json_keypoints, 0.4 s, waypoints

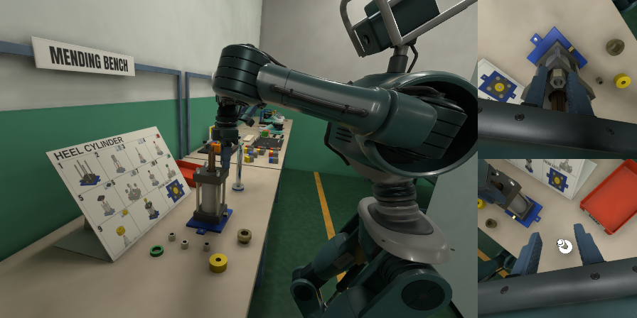R 459 -233 316, 45 45 -77, 71 -70 0, 46. L 457 -3 194, 0 1 -100, -51 86 0, 27. Base. Camera 255 674 430, 22 -93 -30, -97 -24 5
{"right": {"points": [404.6, -286.9, 408.9, 435.4, -209.7, 316.3, 482.0, -256.0, 316.5]}, "left": {"points": [456.4, -4.0, 313.6, 444.6, 17.1, 193.8, 468.8, -23.3, 193.5]}, "base": [0.0, 0.0, 0.000]}

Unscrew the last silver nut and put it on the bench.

{"right": {"points": [404.7, -287.1, 409.3, 435.4, -209.9, 316.7, 482.1, -256.3, 316.8]}, "left": {"points": [456.4, -3.6, 313.4, 464.1, 19.7, 193.6, 448.9, -24.8, 193.2]}, "base": [-0.5, 0.2, 0.000]}
